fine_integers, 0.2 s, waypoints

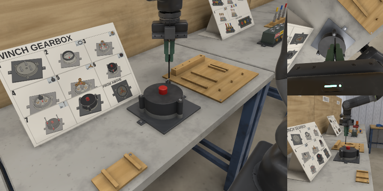R 499 -86 165, -1 3 -100, -79 -62 -1, 4. Camera 85 465 464, 59 -59 -55, -73 -68 -6
49896,-8641,16486,-28073,13697,333,448

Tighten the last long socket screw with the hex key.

50698,-9116,16118,-29936,9157,263,0
